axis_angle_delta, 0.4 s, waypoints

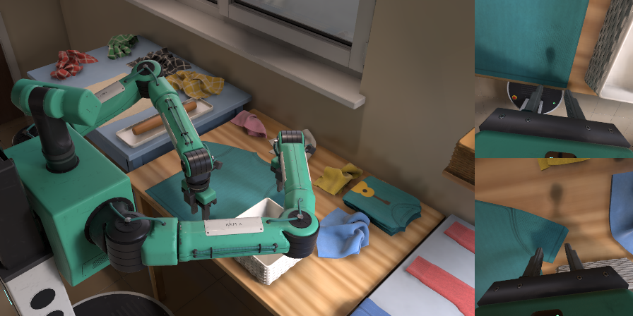R 662 -229 60, -1 0 -100, 1 -100 0, 44. L 368 -134 85, 0 1 -100, -1 -100 -1, 44. Base. Camera -238 -954 1114, 53 57 -62, 73 -68 0

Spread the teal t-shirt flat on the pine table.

right position: 0.3 0.6 -4.4; rotation: -0.94 -0.31 -0.14 0.1
left position: -0.2 -0.9 -7.1; rotation: -0.89 0.42 0.18 0.1
base: 0.0 0.0 0.0
